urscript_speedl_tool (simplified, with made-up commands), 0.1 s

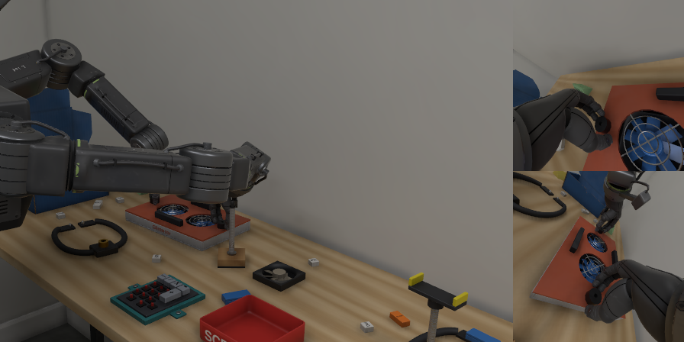R -65 586 1391, -1 100 0, -52 -1 85, 30, tips 12 18 104, 20 61 105, 6 61 105, -8 34 55, -18 33 50. L -248 585 1539, 0 100 0, 19 0 -98, 31, tips 13 -18 104, 20 -60 105, 5 -62 105, -8 -34 55, -18 -32 50. Base. Camera 629, 1 31 95, 100 -3 0

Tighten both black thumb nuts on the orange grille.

right: speedl(in_tool([0.006, 0.001, 0.001, 0.01, -0.07, 0.08]), a=5)
right: rq_move(180)
right: set_thumb([0.000, 0.056, 0.000])
right: set_index([0.000, -0.043, 0.000])
right: set_middle([0.000, -0.049, 0.000])
right: set_ring([0.000, 0.000, 0.000])
right: set_little([0.000, 0.000, 0.000])
left: speedl(in_tool([0.000, 0.000, 0.000, 0.00, 0.00, 0.00]), a=5)
left: rq_move(176)
left: set_thumb([-0.001, -0.045, -0.001])
left: set_index([0.000, 0.042, 0.000])
left: set_middle([0.010, 0.038, 0.000])
left: set_ring([0.000, 0.000, 0.000])
left: set_little([0.000, 0.000, 0.000])
set_base([0.000, 0.000, 0.00])
